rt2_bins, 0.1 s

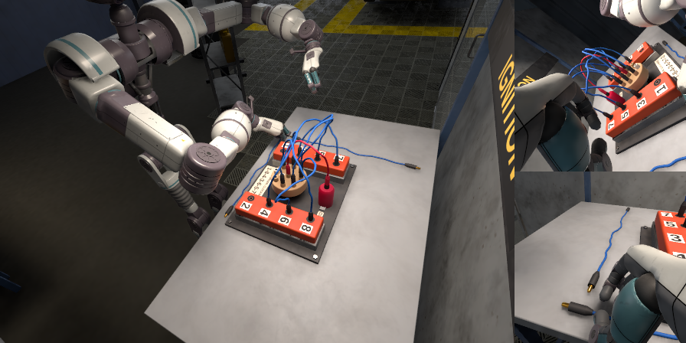R 410 287 29, -1 48 -88, 100 1 0, 6, tips 24 39 133, 27 77 135, 9 54 92. L 567 367 242, 40 -20 -90, -19 94 -29, 6, tips 24 -39 133, 26 -77 135, 9 -54 93. Base. Camera 898 -598 807, -43 57 -70, 87 48 -14

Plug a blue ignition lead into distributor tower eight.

0 128 134 126 128 128 128 242 128 128 128 128 128 128 128 128 128 128 128 128 128 128 128 242 128 128 128 128 128 128 128 128 128 128 128 128
